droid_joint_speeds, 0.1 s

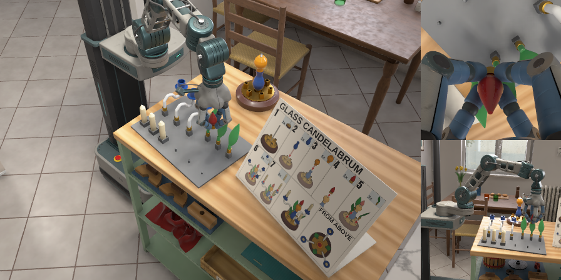R joints 23 -5 29 77 -1 73 -110, 639 -198 144, 1 0 -100, -5 100 0, 19, tips 0 -20 155, 19 0 155, 0 18 154, -19 0 155. Torso joints 587. Base. Camera 1267 -898 1042, -47 51 -72, 74 67 0

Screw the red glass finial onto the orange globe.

[-0.13, -0.29, -0.50, 0.33, 0.12, 0.18, -0.47, 0.98, 0.000, 0.000, 0.000, 0.000, 0.000, 0.000, 0.000, 0.000, 0.000, 0.000, 0.000, 0.000, 0.000, 0.000, 0.000, 0.00]
